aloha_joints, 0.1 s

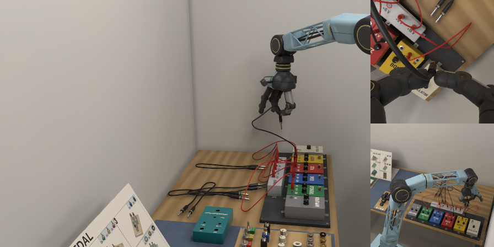R joints 2 25 -37 85 18 74 0, 666 -325 227, 5 1 -100, 74 -67 3, 4, tips 0 -15 159, 30 95 176, 0 12 160, -30 95 176. Torso joints 320. Base. Camera 241 1500 722, 41 -87 -27, -91 -41 -5
[0.041, 0.437, -0.654, 1.476, 0.308, 1.290, 0.008, 0.03, 0.000, -0.015, 0.159, 0.030, 0.095, 0.176, 0.000, 0.012, 0.160, -0.030, 0.095, 0.176, 0.320, 0.000, 0.000, 0.000]

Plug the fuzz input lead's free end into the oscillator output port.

[0.163, 0.413, -0.611, 1.503, 0.353, 1.310, -0.241, 0.00, 0.000, -0.002, 0.150, 0.030, 0.095, 0.176, 0.000, -0.007, 0.149, -0.030, 0.095, 0.176, 0.320, 0.000, 0.000, 0.000]
